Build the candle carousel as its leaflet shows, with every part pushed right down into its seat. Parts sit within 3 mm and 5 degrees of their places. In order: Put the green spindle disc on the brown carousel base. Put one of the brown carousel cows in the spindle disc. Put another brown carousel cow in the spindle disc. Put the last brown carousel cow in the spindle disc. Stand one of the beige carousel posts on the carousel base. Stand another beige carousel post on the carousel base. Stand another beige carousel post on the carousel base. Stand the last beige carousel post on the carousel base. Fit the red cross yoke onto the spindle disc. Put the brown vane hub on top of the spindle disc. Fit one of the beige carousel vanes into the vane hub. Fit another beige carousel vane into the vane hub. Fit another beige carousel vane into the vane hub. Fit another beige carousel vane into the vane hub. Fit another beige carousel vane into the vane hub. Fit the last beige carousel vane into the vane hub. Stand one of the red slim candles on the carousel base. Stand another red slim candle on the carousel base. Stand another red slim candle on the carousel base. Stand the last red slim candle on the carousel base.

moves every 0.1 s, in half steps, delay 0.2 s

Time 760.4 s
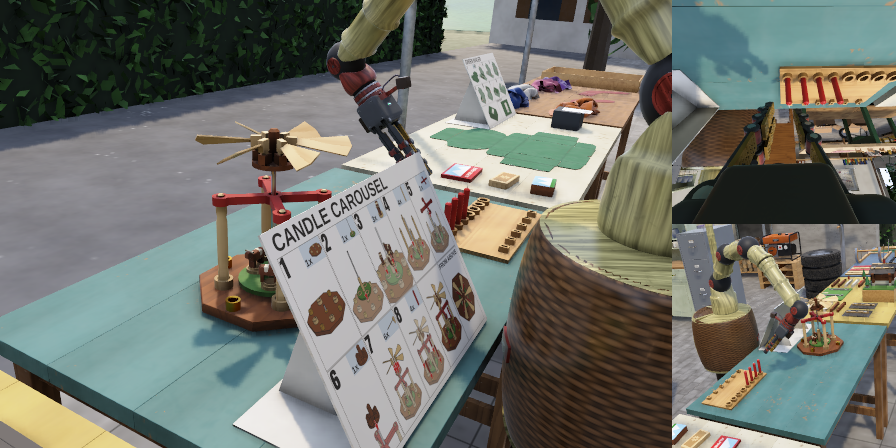C522 R546590544561573470544500590031e553472498

R534536488499480491500
R521518492
hold
hold
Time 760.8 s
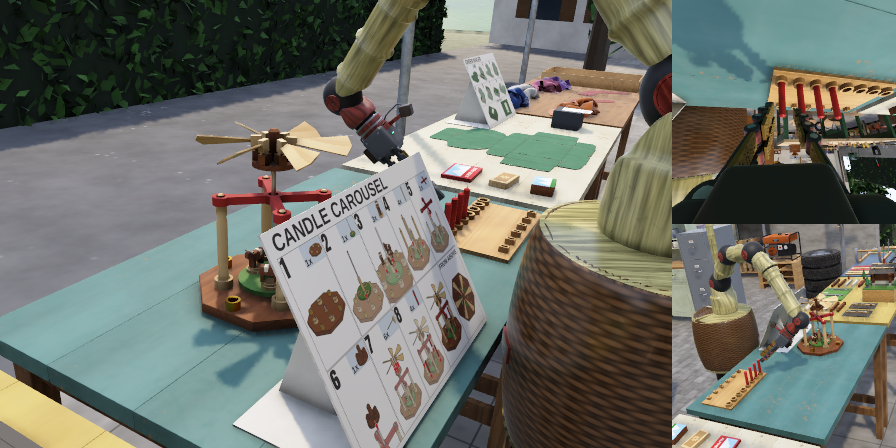C522 R553600542571567480527499596031e549479498

hold
hold
R516512489499498502500
R532528481499498502470
R538534481
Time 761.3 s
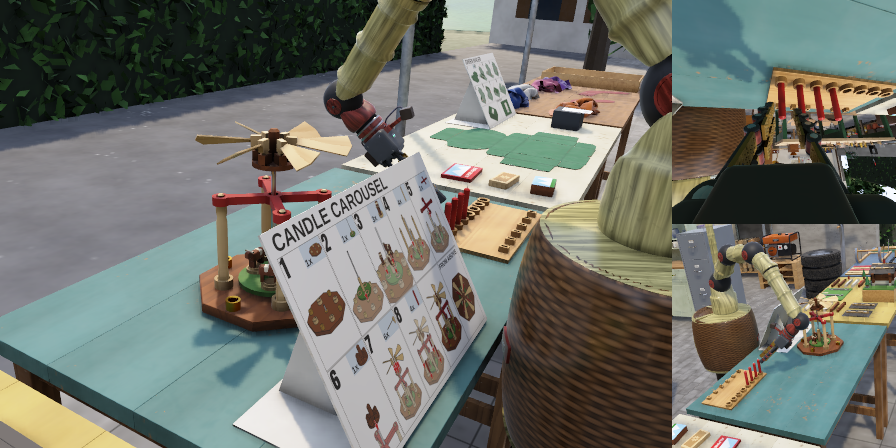C522 R553601542572567481527499596031e549479498

R532526487
R519512494
R508502496
hold
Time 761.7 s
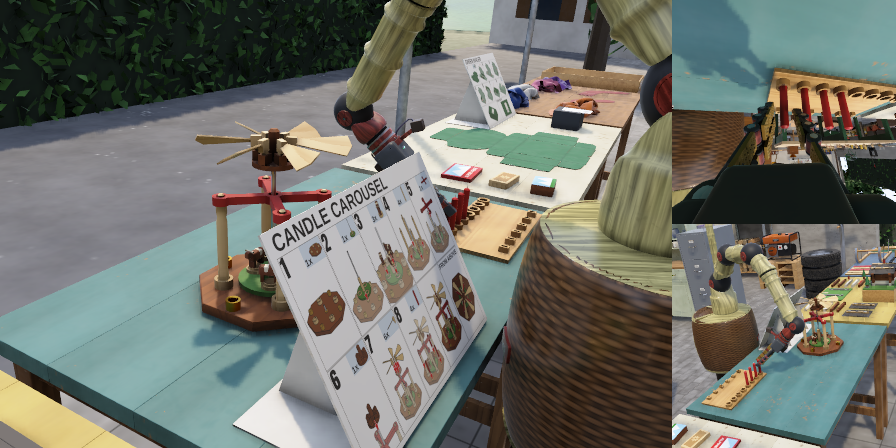C522 R559607539571567481526500596030e551480498

hold
hold
hold
hold
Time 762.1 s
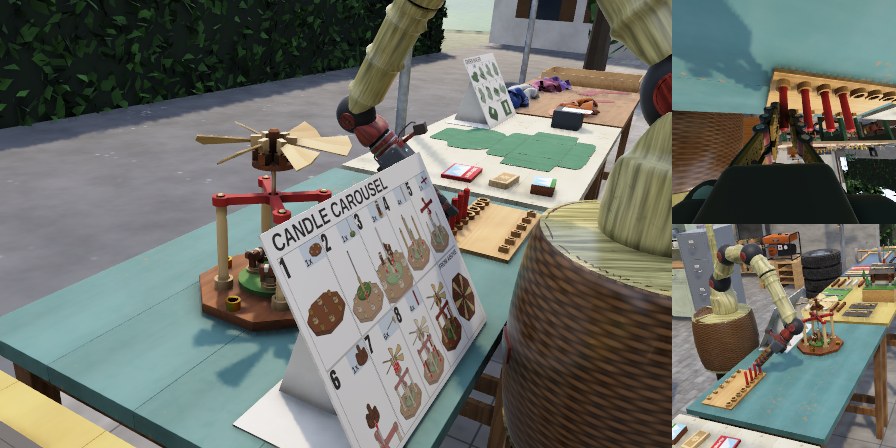C522 R560608539571568481526500596013e551480499

R501474496
R496452494500502500500
R466442487502512501500
R434450476500520500500
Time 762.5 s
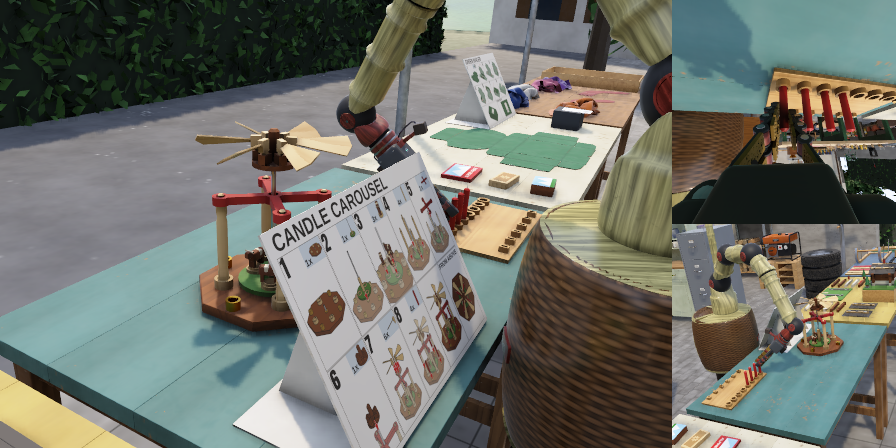C522 R560607539571567481526500597012e551480498

R406464471498526499500
R398476466498528499500
R396482463498530499500
R396484463500530500500
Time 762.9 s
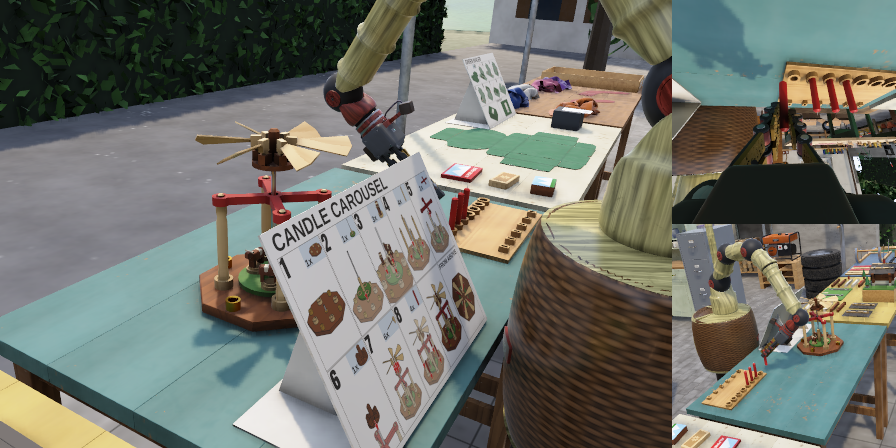C522 R548597535568568474537499593012e548477496

R397486461500530500500
R395488461499528502500
R395488461499528502500
R395490461499530502500
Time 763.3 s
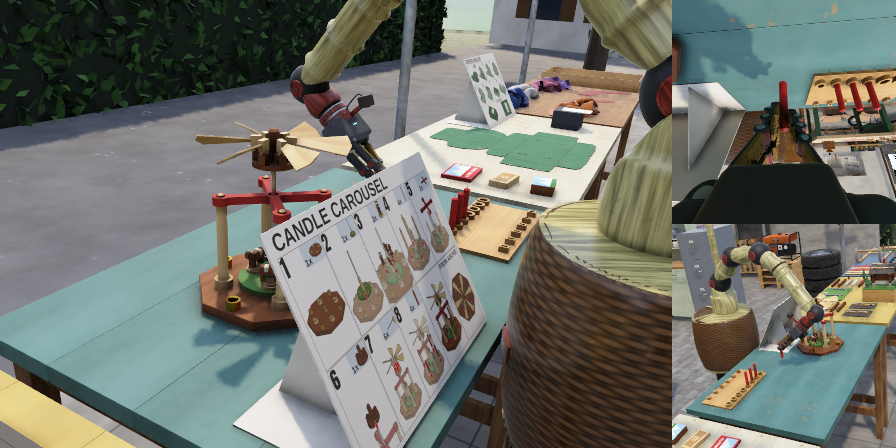C522 R527594529562567460554499584012e541483495

R395492461499530502500
R396492457499530502500
R400496452499528502500
R409500444499528502500
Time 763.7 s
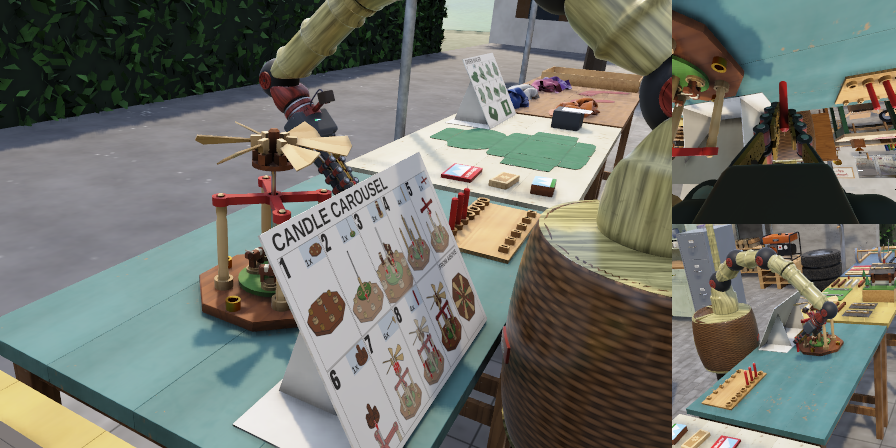C522 R505592521553568449569500572012e533490494

R439514437500526500500
R471524434500524500500
R498526442499518502500
R506520458499514502500
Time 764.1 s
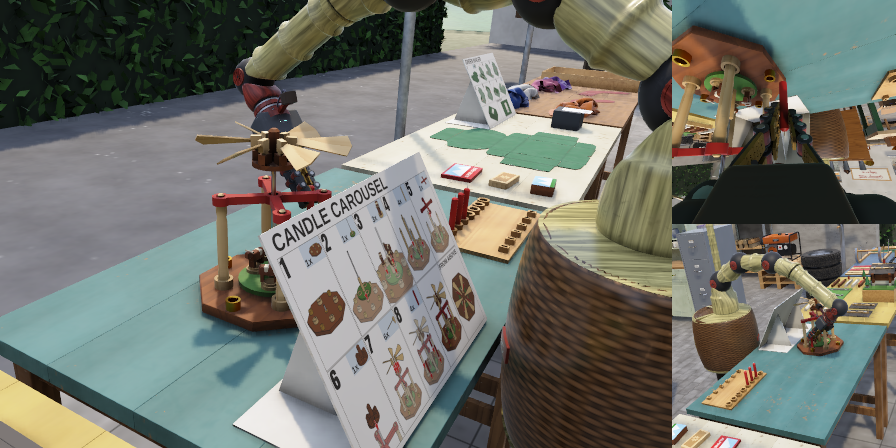C522 R487593511543568441581499559012e528495492

R506512477
hold
hold
hold
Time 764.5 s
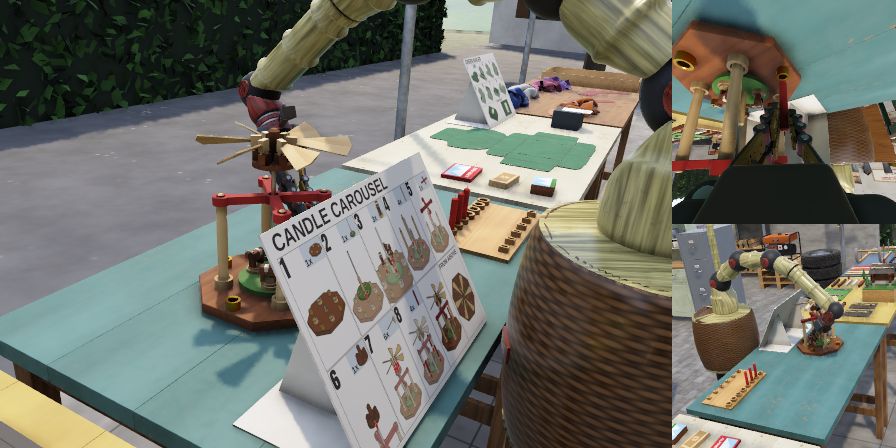C522 R487598502537568436586500550012e529493490

hold
hold
R503496497
R503496497
R503496497
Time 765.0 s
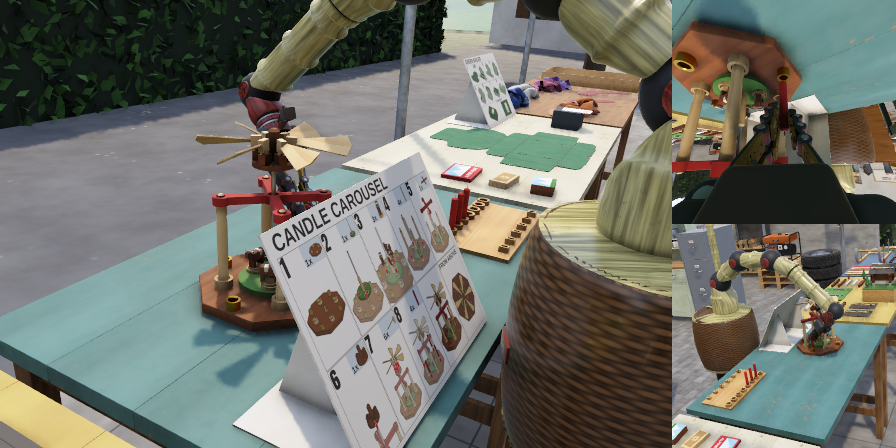C522 R487598502537568436586500550012e529493490

hold
R503496497
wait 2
R503502497497500501500
R506506496
R506508496
R503506497
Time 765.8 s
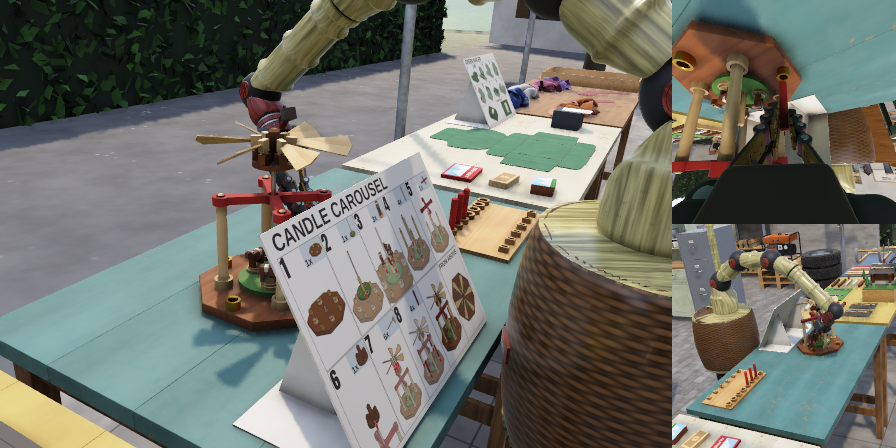C522 R487598502537567436586500550012e529493490

R503508497
R503510497
R503514497
R503516499
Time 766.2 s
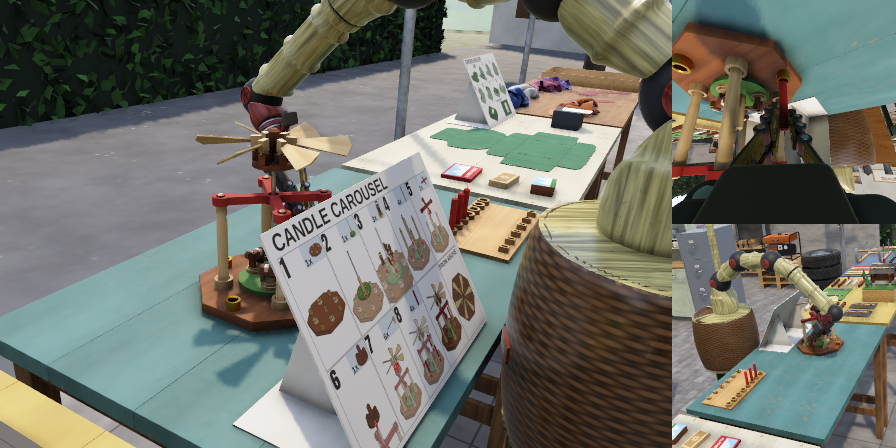C522 R488601502537567435586501550012e529494490

R503522497
R501530496
hold
hold
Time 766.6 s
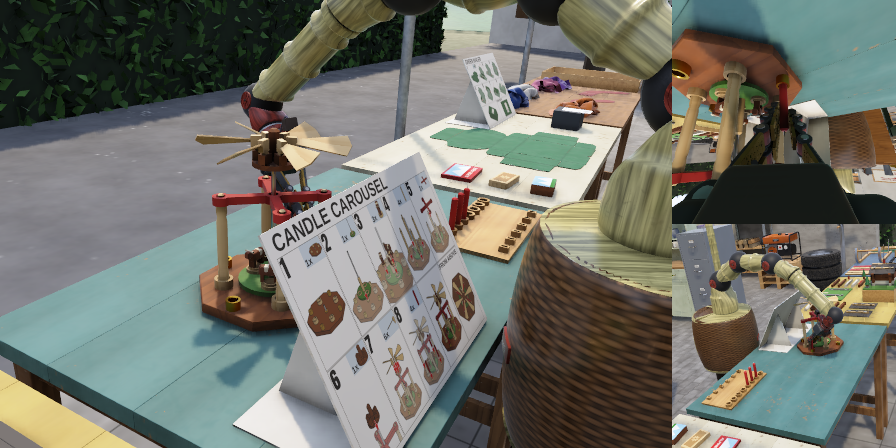C522 R488604502537567435586501550012e528497491

R503504497
hold
hold
R503500497502500501512
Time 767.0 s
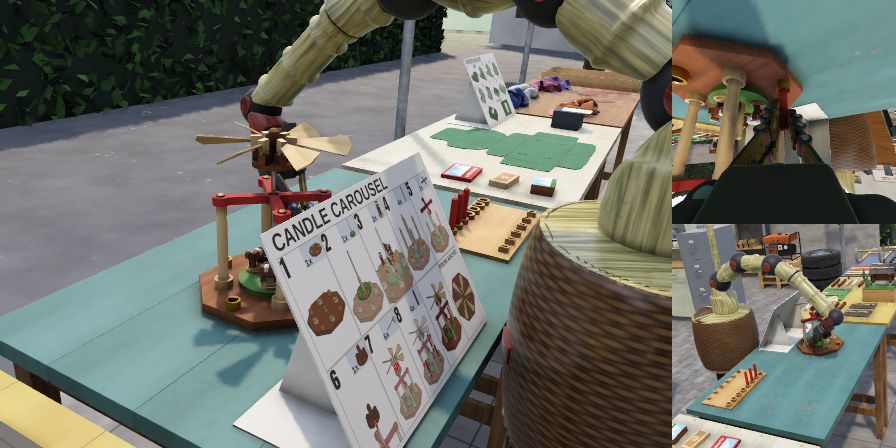C522 R488605502537567435586501550012e528498491

R503498497
hold
hold
R501494496
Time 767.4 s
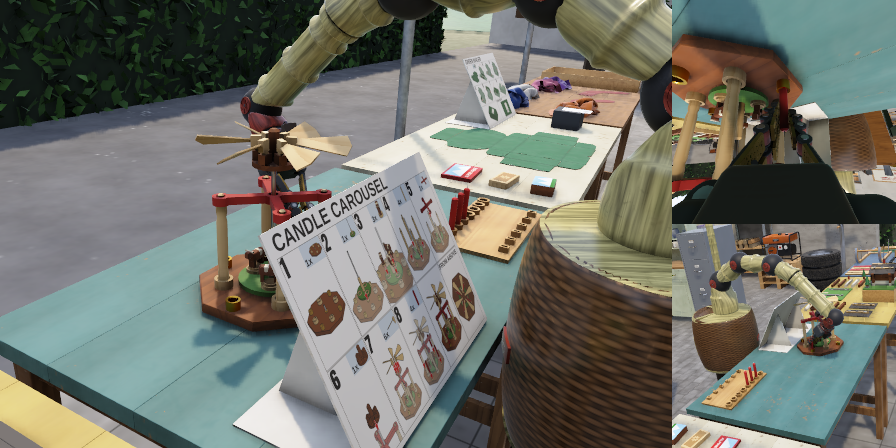C522 R488605502537567435586501550012e528498491

hold
hold
hold
hold
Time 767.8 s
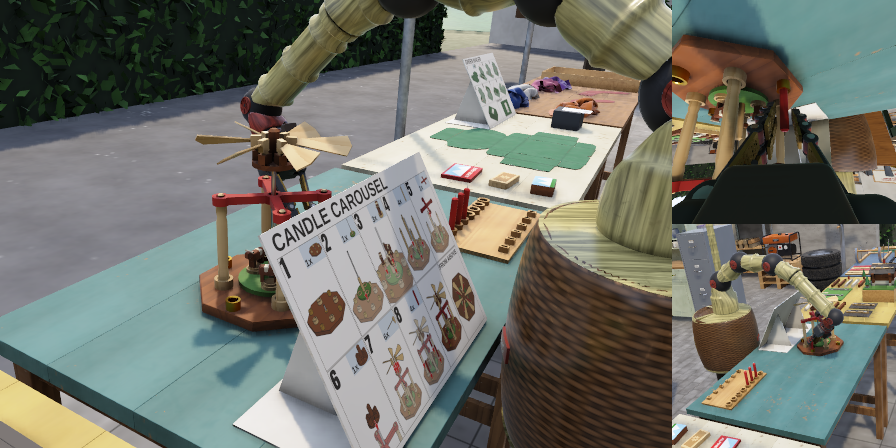C522 R488605502537567436586501550025e528497491

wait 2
R494480513
R485462533
R480446559499492502500
R486440573500484500500
R501430574500478500500
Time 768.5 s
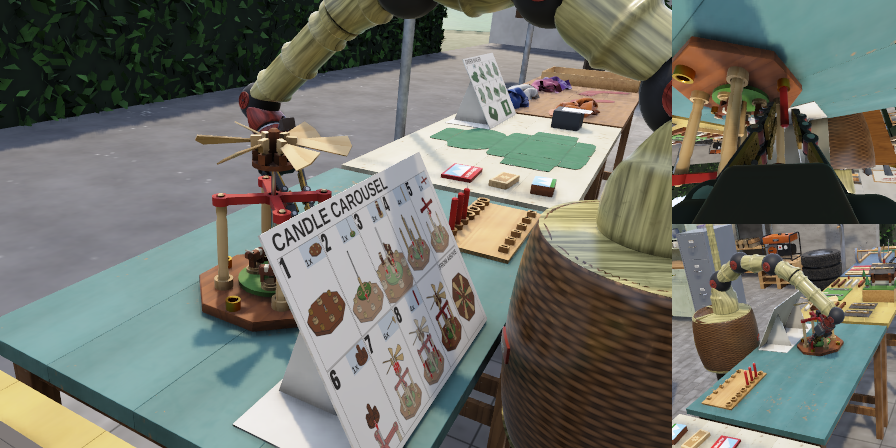C522 R486602505537567436586501550025e528498492

R523428563500476500500
R561444552500476500500
R592470547501474498500
R608488549501474498500
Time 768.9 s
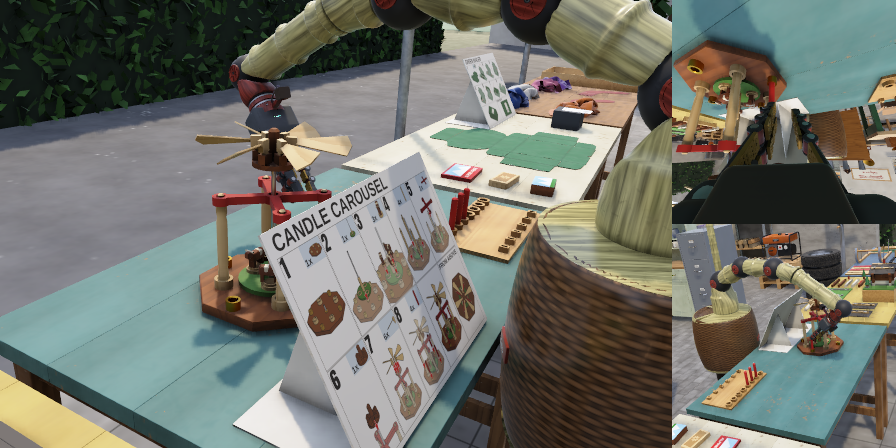C522 R485590520544567441579501561025e527501495

R608496549501474498506
R606500550500474500500
R606502548500474500500
R608502549503472499500
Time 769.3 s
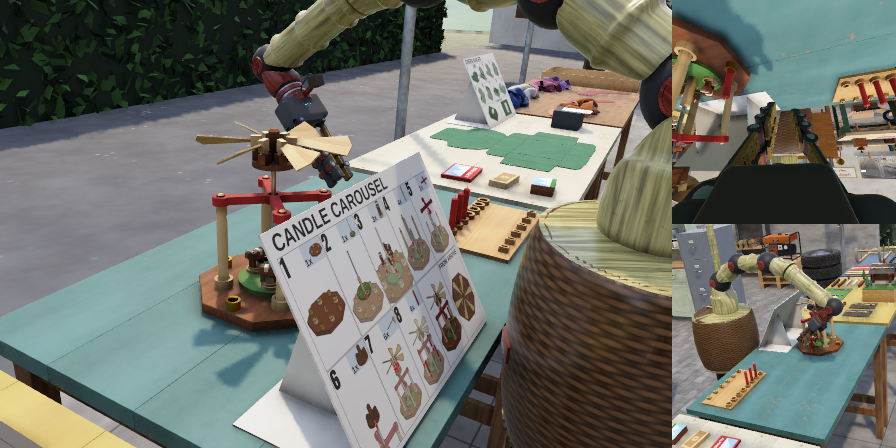C522 R505586530554567449568501574024e534493498

R608502549503472499500
R608502549503474499500
R608504549501474498500
R604512547500474500500
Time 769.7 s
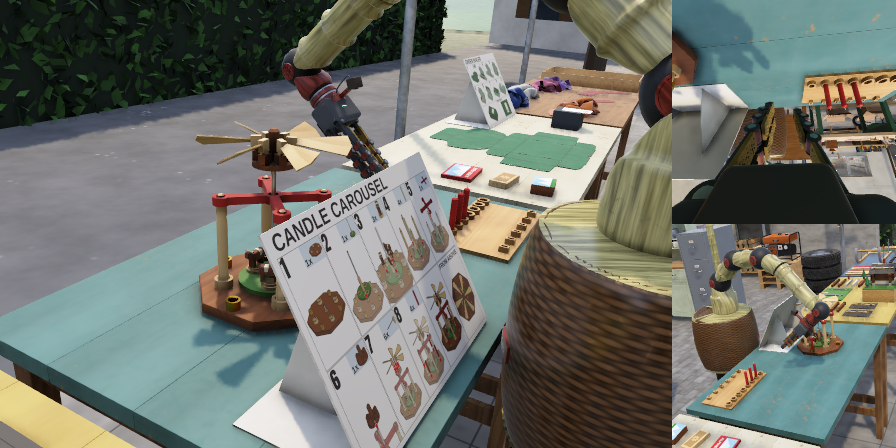C522 R526588540562568460553501584031e542485500

R597520543500474500500
R582536521503476499500
R564550498503478499500
R547548486502482501500
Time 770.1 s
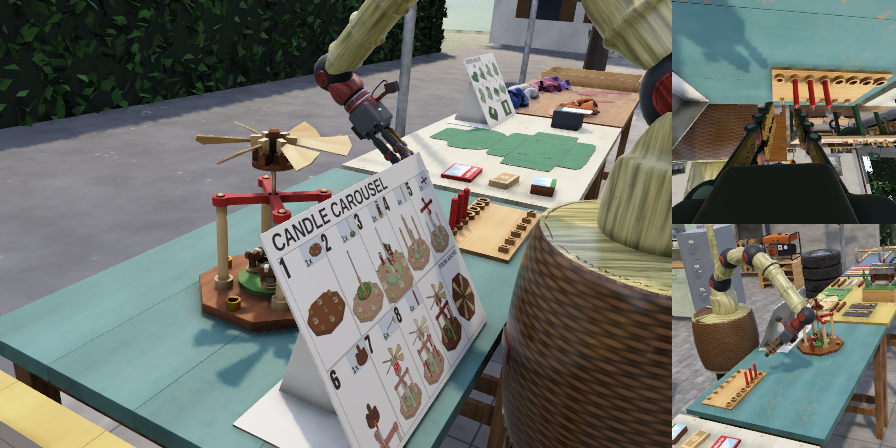C522 R546591551568568471539501592031e550481502

R536534487502488501500
R521516492
hold
hold
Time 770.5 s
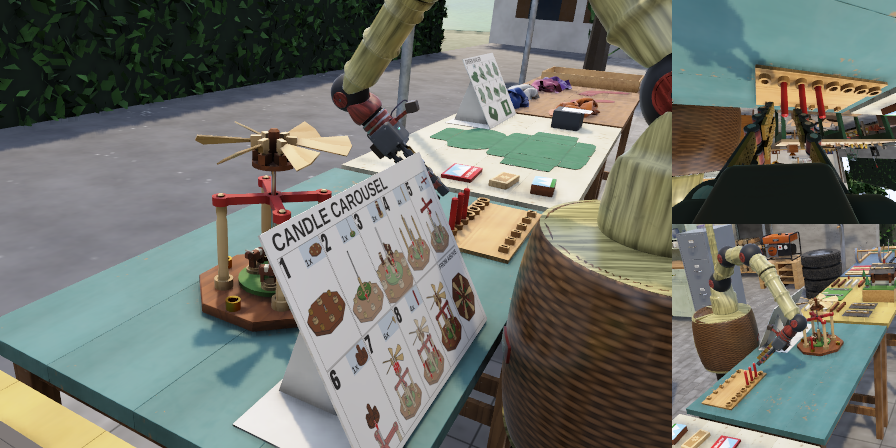C522 R557600550571568480528500596031e552480502

hold
hold
hold
R520512492
R536528487500500500470
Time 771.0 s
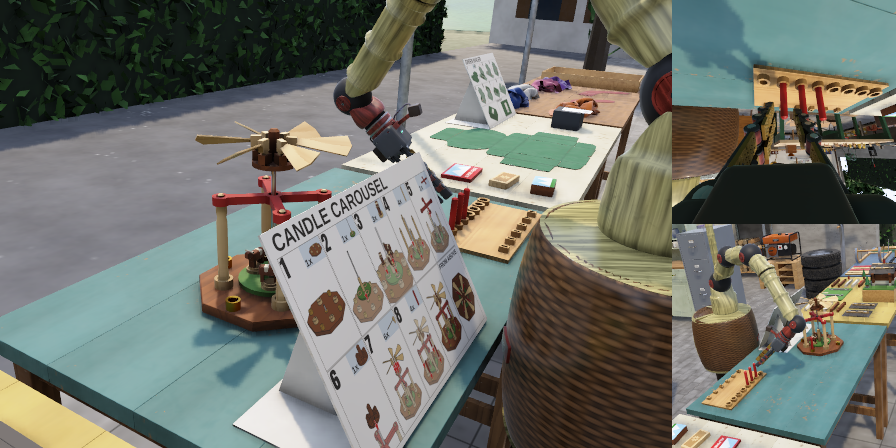C522 R558601550571568480527500596031e552480502

R541534484
R533526490
R519514494
hold
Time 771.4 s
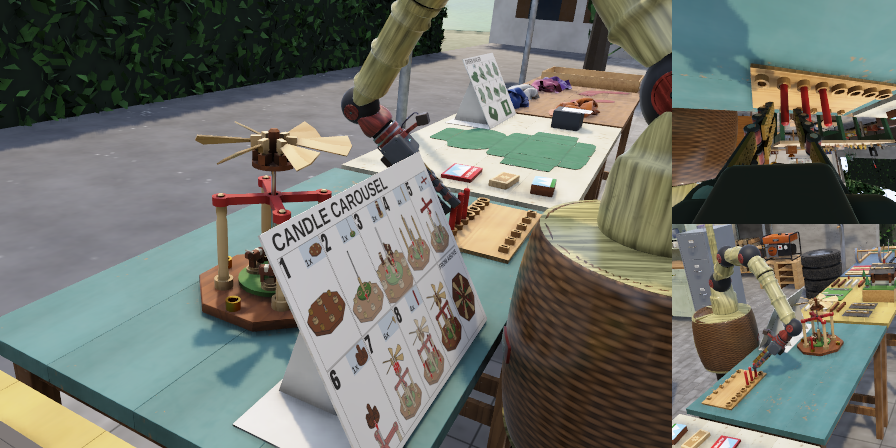C522 R563606548571567480527500596031e554482503

hold
hold
hold
hold
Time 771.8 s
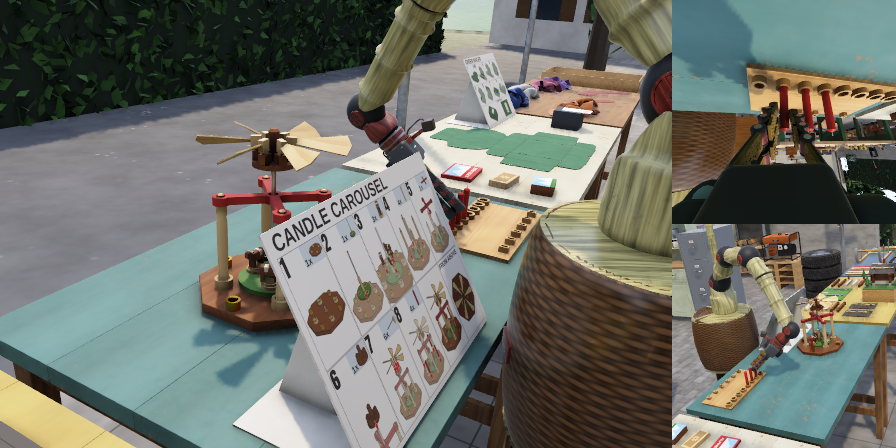C522 R565608548571568480527500596014e554482503

hold
R501472496
R494450494499502502500
R466444487504510508500
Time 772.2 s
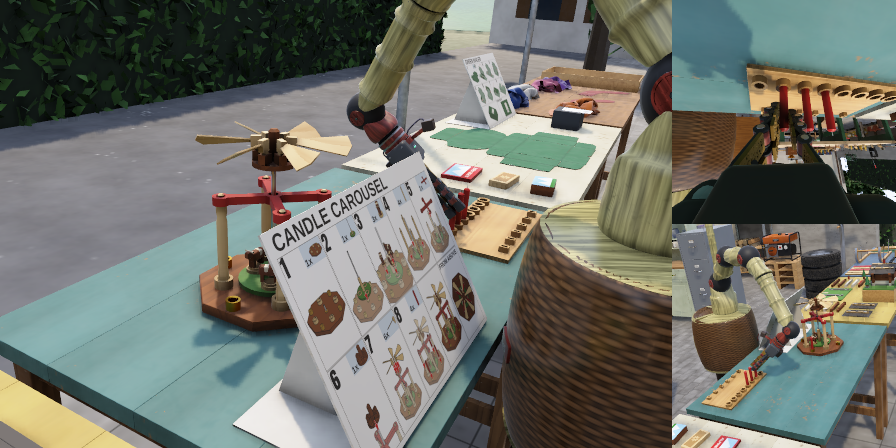C522 R565608548571568480527500596012e555482503

R441456476504520514500
R416470466506528519500
R404480464509530524500
R401488463511532525500
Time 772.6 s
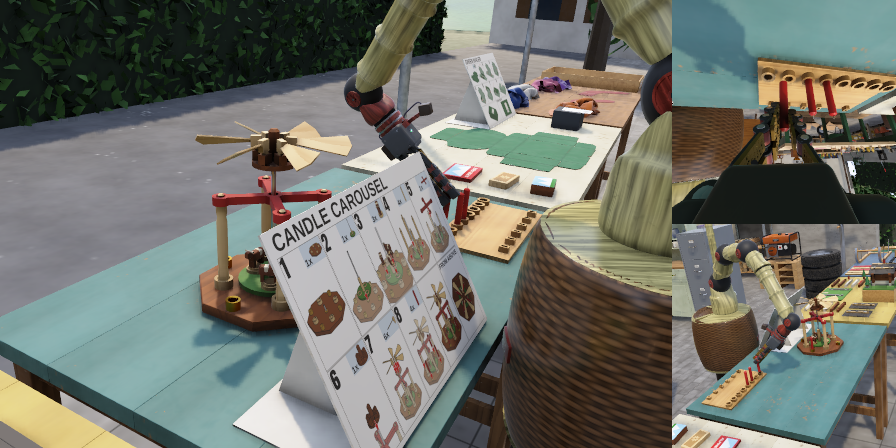C522 R559599545566571478533499595012e555475500

R399488462513532525500
R398490460513532523500
R393490460514532521500
R391492460511532516500
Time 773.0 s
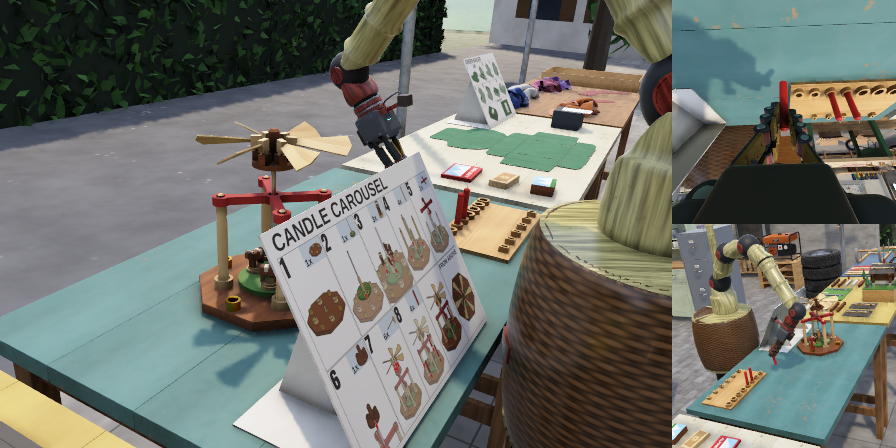C522 R539596538549582471552499586012e553470495

R391494460510532514500
R393494460509534511500
R394492458506534508500
R394490458501534503500
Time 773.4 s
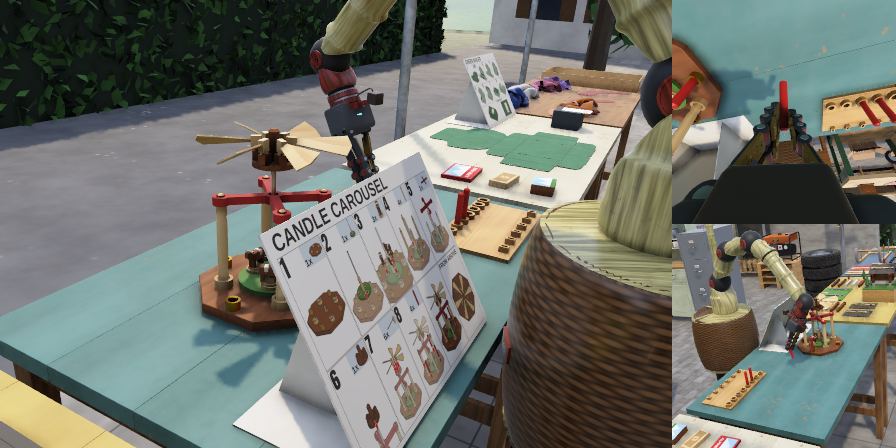C522 R517595530533590470569499573012e549467490

R391492460498532499500
R391492460494532498500
R394494458491532497500
R394492456485534495500
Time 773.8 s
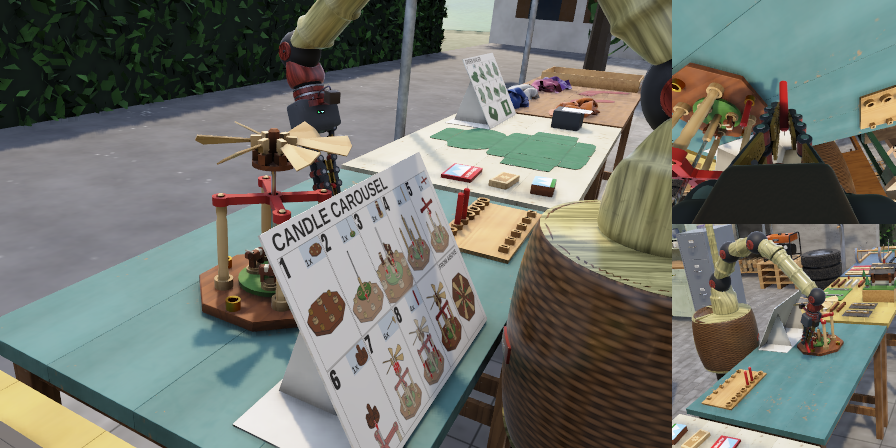C522 R495594522524591466583499555012e541470487

R394492456481534494500
R397494455477534494500
R399496454474532496500
R405498449474532496500
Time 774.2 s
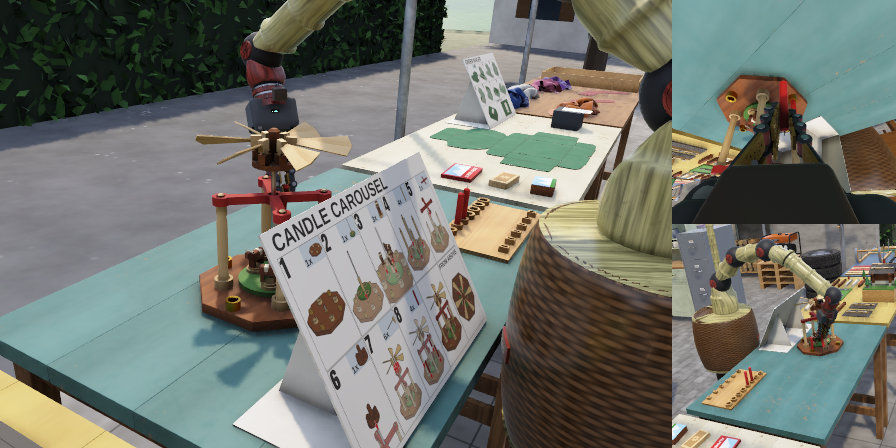C522 R473592514519586453593499536012e531482487

R415502444473530497500
R446514436475528498500
R478524432478526501500
R503526440485522501500
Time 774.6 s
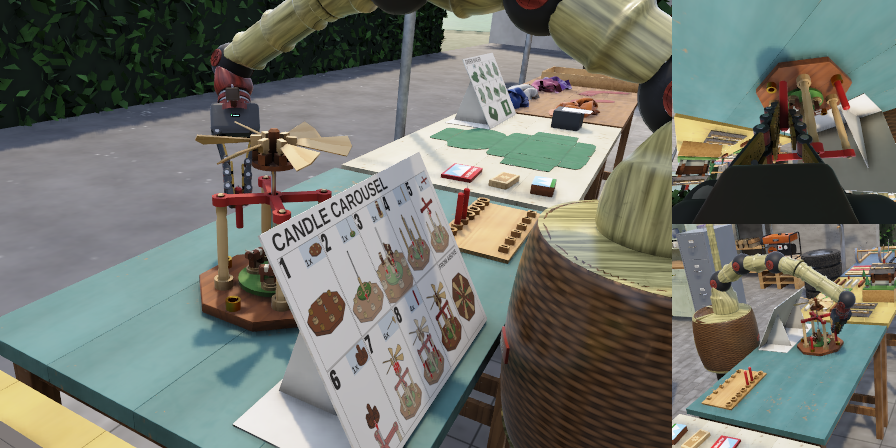C522 R454592504511576436599500516012e523498489

R510520457489516501500
R508512477
R503506491498504499500
hold
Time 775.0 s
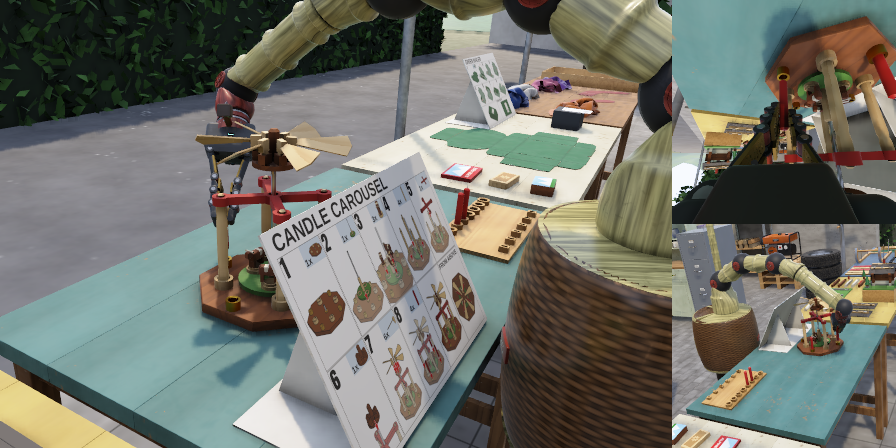C522 R451597493501568426600501501012e524498488

hold
hold
R503502497501500503500
R504510495501500504500
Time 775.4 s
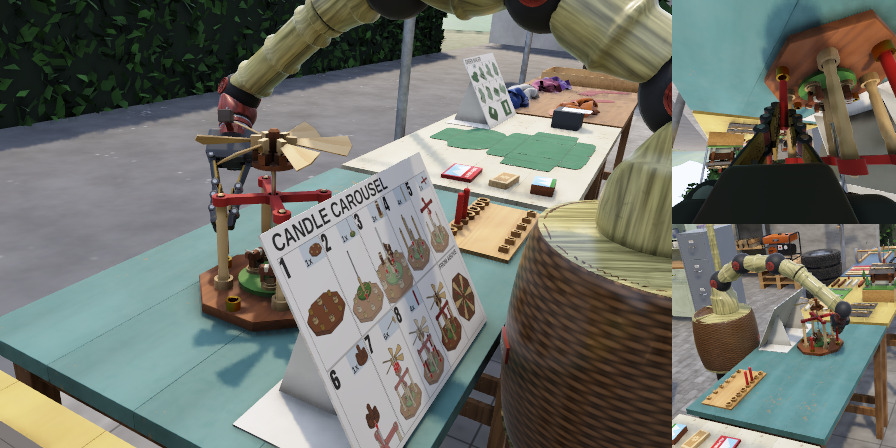C522 R451599492500567426600500500012e524498488

R504514495
R503512497
R503514499
R503518497
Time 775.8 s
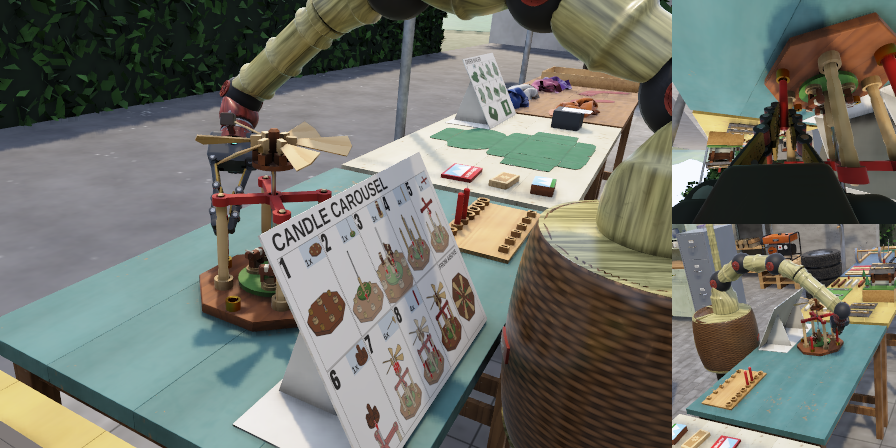C522 R452601492498567426600502500012e524498488

R501520496
R501516496
R503508497
Re496528499
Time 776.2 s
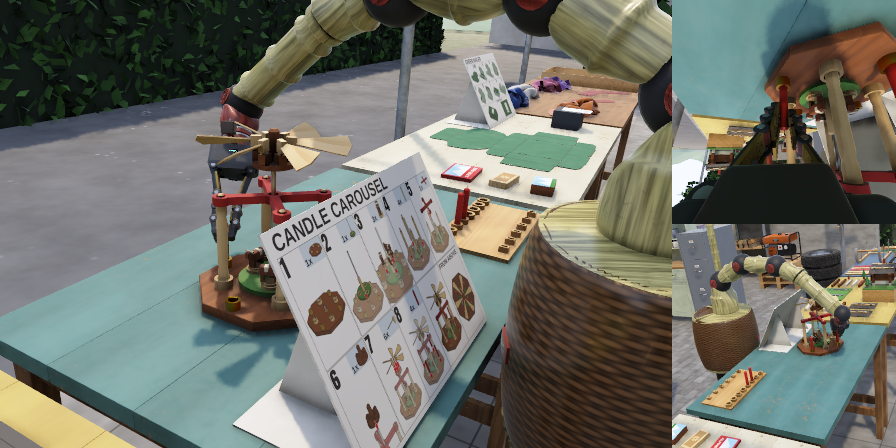C522 R451604492498567426600502500012e523501489

hold
hold
hold
R504502495502500501512
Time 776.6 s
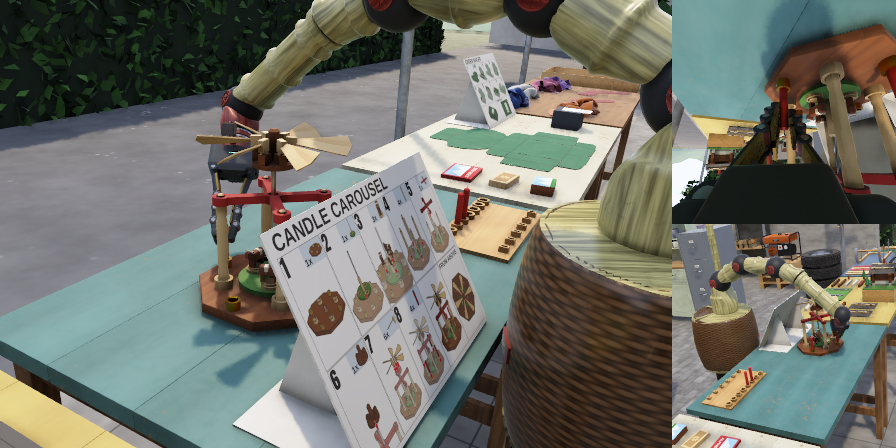C522 R451605492498567426600502500012e523503489

R504496495
hold
hold
R503494497
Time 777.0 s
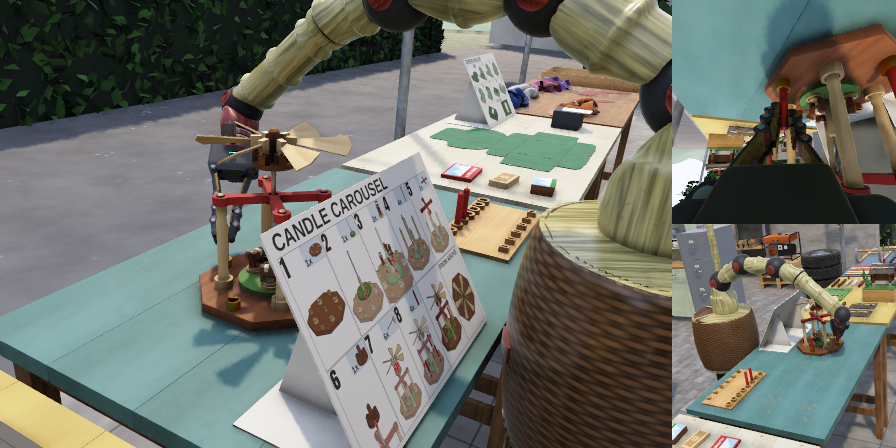C522 R451605492498567426600502500013e524502489

hold
hold
hold
hold
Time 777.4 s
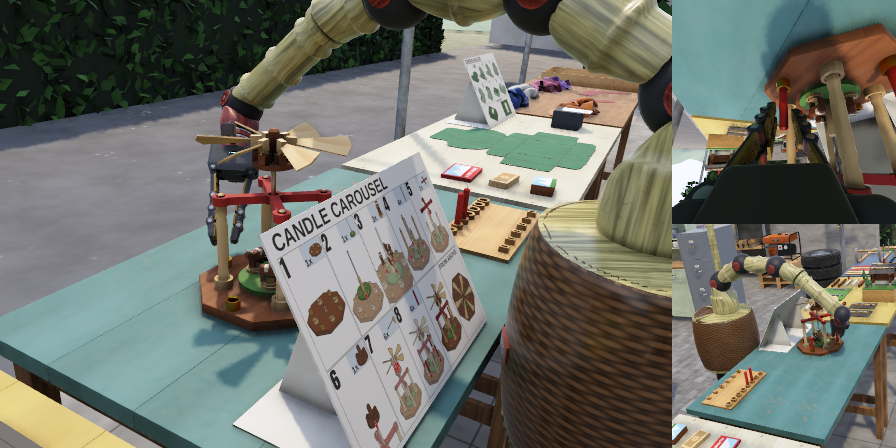C522 R452605492498567426600502500024e524502488

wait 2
R503480516
R501462536
R492446563509502499500
R488442574520506498500
R500442576530508499500
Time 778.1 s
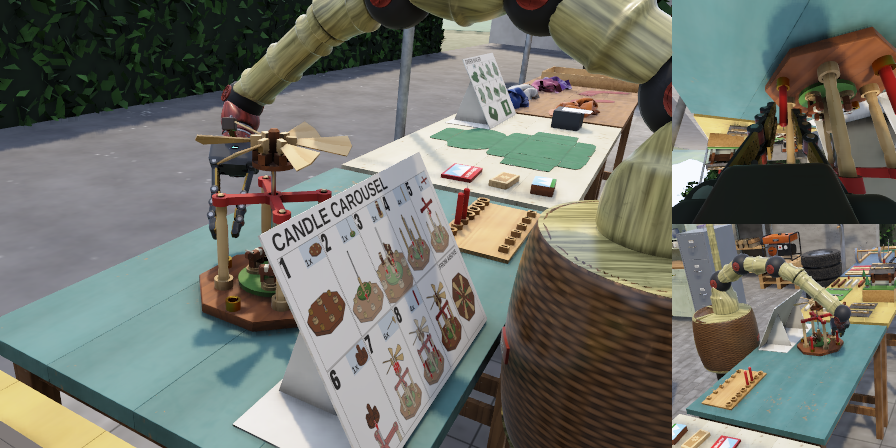C522 R451601496498567426600502500024e524501490

R524450567536508499500
R559468556539508496500
R584484551540508494500
R599496550540508494500
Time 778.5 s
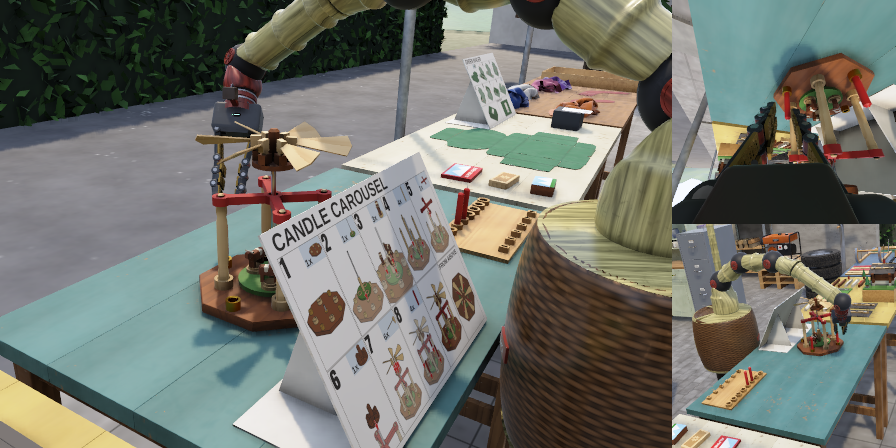C522 R451592511495579439600502495024e528492491

R601500551540508494500
R603500551540508494500
R605500552538508494500
R607498552536508493500
